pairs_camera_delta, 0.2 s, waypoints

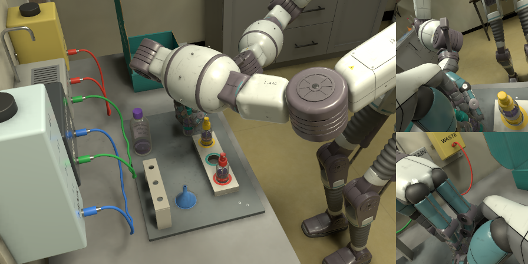R -28 -41 1287, -33 91 -25, -92 -25 30, 25, tips 22 34 153, 31 80 154, 6 79 155. L -28 -69 1255, 1 74 67, -64 52 -57, 18, tips 22 -36 153, 30 -74 155, 5 -74 154. Base. Camera 901, -2 -74 -67

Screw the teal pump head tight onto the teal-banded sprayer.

R: position x=+4 y=+1 z=-2 rotation rx=+0.2 ry=+10.0 rz=+9.6 grip=-14 thumb thumb_x=+3 thumb_y=+36 thumb_z=-13 index index_x=-1 index_y=-22 index_z=-8 middle middle_x=+1 middle_y=-14 middle_z=-6 | L: position x=+1 y=+0 z=-2 rotation rx=-0.1 ry=-34.3 rz=-31.5 grip=+12 thumb thumb_x=+0 thumb_y=+4 thumb_z=+0 index index_x=+0 index_y=-9 index_z=+0 middle middle_x=+0 middle_y=-7 middle_z=+0 | base forward=+0 left=+0 turn_left=+0.0
